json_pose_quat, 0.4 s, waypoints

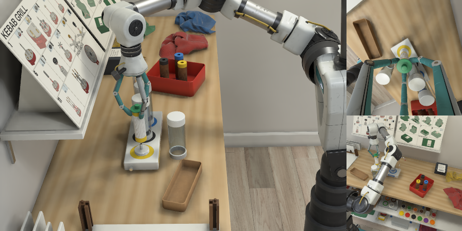R 631 0 187, 0 0 -100, 53 -85 0, 30, tips 0 -21 199, 18 10 199, -19 11 199. Base. Camera 401 1331 1042, 8 -84 -54, -100 -6 -5
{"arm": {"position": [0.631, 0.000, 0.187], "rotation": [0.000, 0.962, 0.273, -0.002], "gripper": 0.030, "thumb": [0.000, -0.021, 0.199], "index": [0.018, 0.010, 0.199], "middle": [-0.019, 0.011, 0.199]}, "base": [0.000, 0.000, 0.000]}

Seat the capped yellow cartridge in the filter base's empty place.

{"arm": {"position": [0.631, 0.001, 0.181], "rotation": [0.001, 0.962, 0.274, -0.001], "gripper": 0.016, "thumb": [0.000, -0.013, 0.196], "index": [0.007, 0.004, 0.195], "middle": [-0.007, 0.003, 0.195]}}
